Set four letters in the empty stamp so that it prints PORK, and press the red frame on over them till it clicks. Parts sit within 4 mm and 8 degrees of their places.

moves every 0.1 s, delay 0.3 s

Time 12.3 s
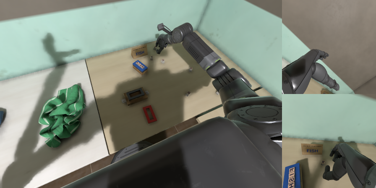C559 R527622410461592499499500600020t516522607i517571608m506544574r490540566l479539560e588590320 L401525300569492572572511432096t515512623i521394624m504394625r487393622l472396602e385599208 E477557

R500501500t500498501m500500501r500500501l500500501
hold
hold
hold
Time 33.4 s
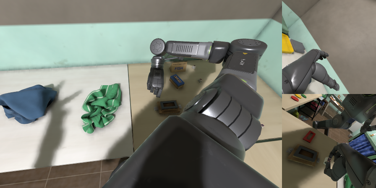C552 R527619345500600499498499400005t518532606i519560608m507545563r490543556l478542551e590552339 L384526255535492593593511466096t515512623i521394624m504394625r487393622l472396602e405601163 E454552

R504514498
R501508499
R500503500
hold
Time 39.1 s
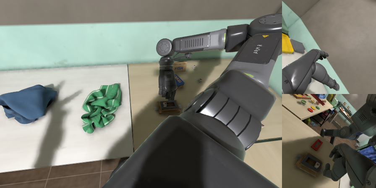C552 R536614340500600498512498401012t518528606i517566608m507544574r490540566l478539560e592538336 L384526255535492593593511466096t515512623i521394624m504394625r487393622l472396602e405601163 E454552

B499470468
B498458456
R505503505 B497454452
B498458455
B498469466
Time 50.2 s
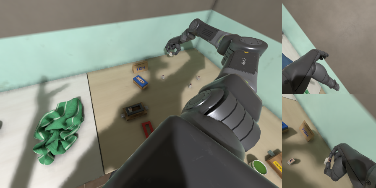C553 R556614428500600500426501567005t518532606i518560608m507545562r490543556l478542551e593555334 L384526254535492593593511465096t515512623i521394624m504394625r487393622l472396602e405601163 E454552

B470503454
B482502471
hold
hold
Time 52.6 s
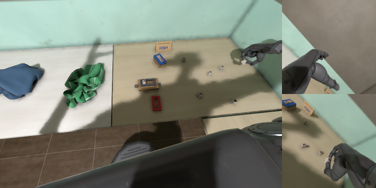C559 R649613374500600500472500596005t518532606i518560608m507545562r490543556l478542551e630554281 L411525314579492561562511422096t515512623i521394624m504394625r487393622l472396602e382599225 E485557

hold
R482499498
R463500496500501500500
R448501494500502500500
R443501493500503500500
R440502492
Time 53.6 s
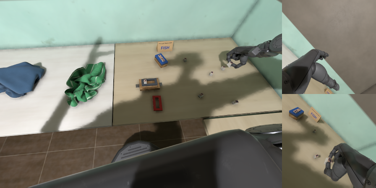C559 R620614370501600500476500597005t518532606i518560608m507545562r490543556l478542551e632538274 L412525315579492561561511422096t515512623i521394624m504394625r487393622l472396602e382599226 E486557

R439502493
R442502494500503500500
R442503494500503500500
R441502494
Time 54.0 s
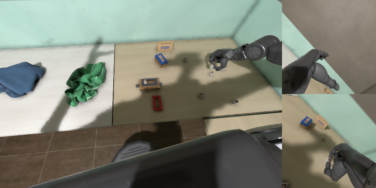C559 R595615366500600501479499598005t518532606i518560608m507545562r490543556l478542551e632541276 L412525315579492561561511422096t515512623i521394624m504394625r487393622l472396602e382599226 E486557

R442501494501502501500i501494497
R441502493500503500500
R442502493500503500500
R441502493500502500500
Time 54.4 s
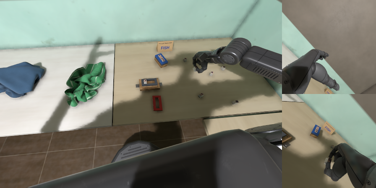C559 R571616364499600501482499598005t518532606i518560608m507545562r490543556l478542551e629564281 L412525315579492561561511422096t515512623i521394624m504394625r487393622l472396602e382599226 E486557

R441503493500502500500
R440505493500502500500
R443509493500502500500
R447518493500502500500
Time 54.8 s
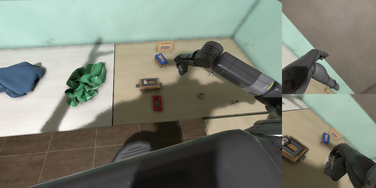C559 R547617361499600501486499599005t518532606i518560608m507545562r490543556l478542551e615585292 L412525315579492561561511422096t515512623i521394624m504394625r487393622l472396602e382599226 E486557

R454526493e462525512
R470527495
R487522498501500500500
R497515500
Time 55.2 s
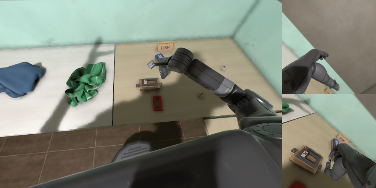C559 R526624358500600501488499599005t518532606i518560608m507545562r490543556l478542551e598598300 L412525315579492561562511422096t515512623i521394624m504394625r487393622l472396602e382599226 E486557

R499508500500500500500
R500503500
hold
hold
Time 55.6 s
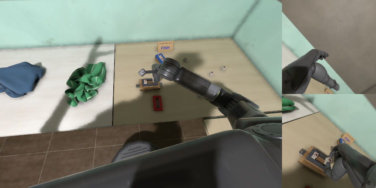C559 R522631358500600502489498599005t518532606i518560608m507545562r490543556l478542551e595601300 L412525315579492561561511422096t515512623i521394624m504394625r487393622l472396602e382599226 E486557

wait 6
R501500500
hold
R501500500
hold
hold
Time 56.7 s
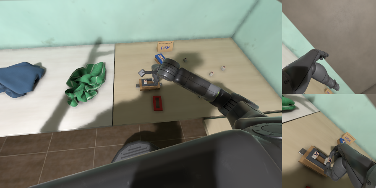C559 R522632358500600502488498599005t518532606i518560608m507545562r490543556l478542551e595601299 L412525315579492561561511422096t515512623i521394624m504394625r487393622l472396602e382599226 E486557

R500503500
R499506500
R498508500
R499506501
hold
R501501500
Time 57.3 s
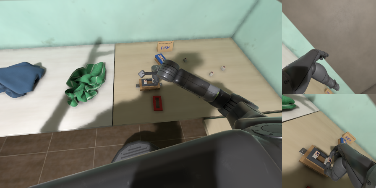C559 R521634358500600502489498599005t518532606i518560608m507545562r490543556l478542551e595602299 L412525315579492561561511422096t515512623i521394624m504394625r487393622l472396602e382599226 E486557

hold
hold
hold
R501502500
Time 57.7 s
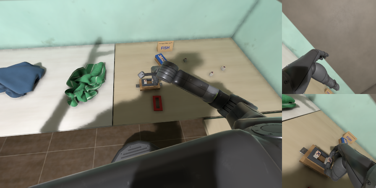C559 R521635358500600502488498599005t518532606i518560608m507545562r490543556l478542551e595603299 L412525315579492561561511422096t515512623i521394624m504394625r487393622l472396602e382599226 E486557

R501504500
R503504500
R503502501t500502499i501495497
R503500501t500501500i500498499
Rt500499500i500501500
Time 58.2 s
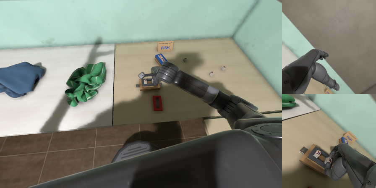C559 R522636358500600502488498599005t518532606i518560608m507545562r490543556l478542551e595603298 L412525315579492561561511422096t515512623i521394624m504394625r487393622l472396602e382599226 E486557

R501500500t500498500
Rt500498500i500502500
Rt500497500i500503500
Rt500496500i500504500
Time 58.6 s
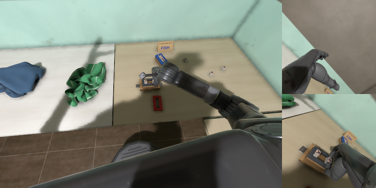C559 R522636358500600502489498599007t518531607i518561608m507545562r490543556l478542551e595603298 L412525315579492561561511422096t515512623i521394624m504394625r487393622l472396602e382599226 E486557

Rt499498500i499504500m500499504r500499502l500499501
Rm500498507r500500504l501498505
Rm500499509r500499504l500499503
Rr500498506l501499505
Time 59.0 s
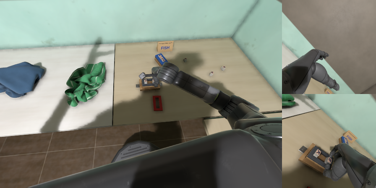C559 R522636358500600502489498599013t518527607i518565608m507545563r490543556l478542551e595603298 L412525315579492561561511422096t515512623i521394624m504394625r487393622l472396602e382599226 E486557

Rm499500504l500499504
Rm499500502r500500503
Rm500500502r500500502l500500502
Ri500499500r500500502
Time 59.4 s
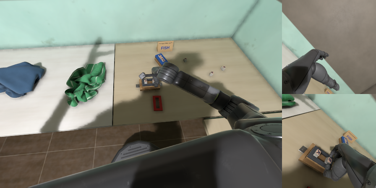C559 R522636358500600502489498599012t517527607i517567608m506543572r490541563l479540557e595603298 L412525315579492561561511422096t515512623i521394624m504394625r487393622l472396602e382599226 E486557

Rl501500501
R503492499500501500500
R508480498500503500500
R518475495500507500500
R529479491500513500500
R537488488499518500500e520491490
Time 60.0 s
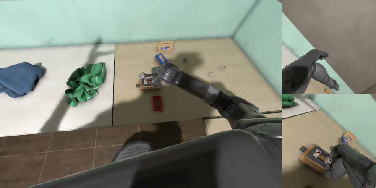C559 R523634358500600502489498599012t517527607i517566608m506543574r490541566l479539559e596602298 L412525315579492561561511422096t515512623i521394624m504394625r487393622l472396602e382599226 E486557

R539494488499520500500
R538499488499520500500
R537500489500519500500
R537500489500519500500i500501500
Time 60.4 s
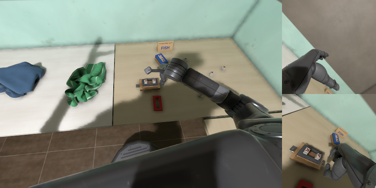C559 R535627354500600502509498600012t517527607i517566608m506543574r490541566l479539559e603598295 L412525315579492561561511422096t515512623i521394624m504394625r487393622l472396602e382600226 E486557

R536500489499520500500
R536500488499520500500t500499500
R536500489499520499500
R536499489499520499500t500498500i500502500
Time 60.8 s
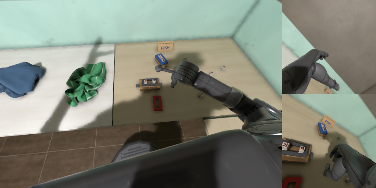C559 R550627349500600502536499593012t517528607i517566608m506543574r490541566l479539559e610596288 L412525315579492561561511422096t515512623i521394624m504394625r487393622l472396602e382600226 E486557

R535500489499520500500e515489488
R535500489500519500500t500498500i500502500
R535500490500519500500
R535503489499519500500t500498500i500502500
